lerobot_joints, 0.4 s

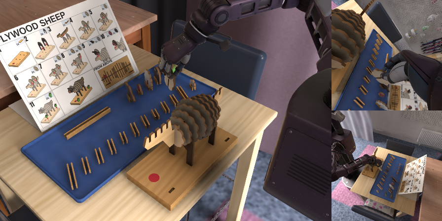R joints 115 52 -109 117 94 -46 -10, 479 -94 195, 25 -10 -96, 32 95 -1, 2, tips 14 33 104, 18 48 104, 3 47 102, -8 34 55, -18 33 50. Torso joints 531. Base. Camera -8 492 712, 50 -57 -65, -75 -66 0
{"j1.pos": 114.6, "j2.pos": 51.5, "j3.pos": -109.1, "j4.pos": 116.8, "j5.pos": 94.3, "j6.pos": -45.8, "j7.pos": -10.3, "grip.pos": 2, "thumb_x.pos": 13.7, "thumb_y.pos": 32.9, "thumb_z.pos": 104.1, "index_x.pos": 17.7, "index_y.pos": 48.0, "index_z.pos": 104.1, "middle_x.pos": 3.2, "middle_y.pos": 46.6, "middle_z.pos": 101.8, "ring_x.pos": -8.3, "ring_y.pos": 33.8, "ring_z.pos": 55.5, "little_x.pos": -18.1, "little_y.pos": 32.7, "little_z.pos": 50.0, "t1.pos": 531.3, "forward.pos": 0.0, "left.pos": 0.0, "turn_left.pos": 0.0}

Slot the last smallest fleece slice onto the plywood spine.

{"j1.pos": 122.2, "j2.pos": 61.9, "j3.pos": -104.1, "j4.pos": 128.5, "j5.pos": 111.1, "j6.pos": -55.4, "j7.pos": -26.0, "grip.pos": 0, "thumb_x.pos": 14.4, "thumb_y.pos": 42.1, "thumb_z.pos": 101.2, "index_x.pos": 18.0, "index_y.pos": 43.3, "index_z.pos": 102.9, "middle_x.pos": 3.9, "middle_y.pos": 44.4, "middle_z.pos": 100.8, "ring_x.pos": -8.3, "ring_y.pos": 34.1, "ring_z.pos": 55.7, "little_x.pos": -18.0, "little_y.pos": 32.9, "little_z.pos": 50.2, "t1.pos": 530.5, "forward.pos": 0.0, "left.pos": 0.0, "turn_left.pos": 0.0}
